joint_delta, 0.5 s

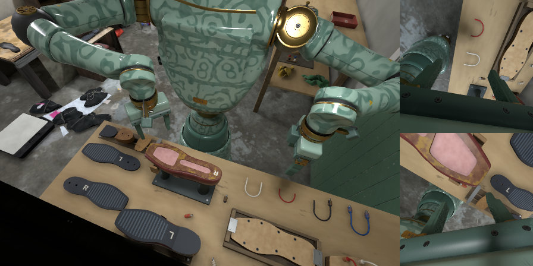R joints 101 29 -98 120 120 -96 74, 380 -73 1000, 1 5 -100, 70 -71 -3, 72. L joints 46 78 -36 134 128 -123 3, 335 339 1006, 0 0 -100, 100 -2 0, 88. Torso joints 342. Base. Camera 686 163 1498, -56 -16 -81, -32 95 3

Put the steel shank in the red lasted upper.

R404555398535308582824488 L499498499499498499500500 T501 B500500500
